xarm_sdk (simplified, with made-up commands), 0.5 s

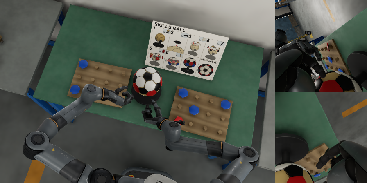R 506 61 966, 90 42 -10, -33 51 -79, 24, tips 17 19 123, 26 74 125, 6 44 75, -13 40 67. L 553 175 983, 73 -56 -39, 67 71 22, 22, tips 17 -19 124, 26 -73 125, 6 -44 75, -13 -40 67. Base. Camera 103 66 2334, 32 5 -95, 14 -99 0
right.set_servo_cartesian([506.1, 61.3, 965.6, -97.4, 37.1, -69.2])
right.set_gripper_position(210)
right.move_thumb(16.7, 18.6, 123.4)
right.move_index(26.0, 74.0, 125.3)
right.move_middle(5.6, 43.6, 75.0)
right.move_ring(-13.1, 40.3, 67.0)
left.set_servo_cartesian([552.8, 174.6, 982.8, 150.6, 63.6, 110.2])
left.set_gripper_position(198)
left.move_thumb(17.0, -19.5, 123.6)
left.move_index(25.9, -73.2, 125.2)
left.move_middle(5.6, -43.5, 74.8)
left.move_ring(-13.1, -40.3, 66.7)
base.move(0.0, 0.0, 0.0)

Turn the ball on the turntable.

right.set_servo_cartesian([506.3, 16.0, 952.7, -123.6, 44.4, -94.2])
right.set_gripper_position(211)
right.move_thumb(16.8, 18.4, 123.4)
right.move_index(25.9, 74.1, 125.2)
right.move_middle(5.6, 43.7, 75.1)
right.move_ring(-13.1, 40.3, 67.1)
left.set_servo_cartesian([550.4, 176.3, 1009.8, 182.8, 59.3, 161.1])
left.set_gripper_position(528)
left.move_thumb(16.9, 6.1, 123.8)
left.move_index(28.1, -98.4, 125.4)
left.move_middle(5.6, -43.9, 74.3)
left.move_ring(-13.2, -40.3, 66.8)
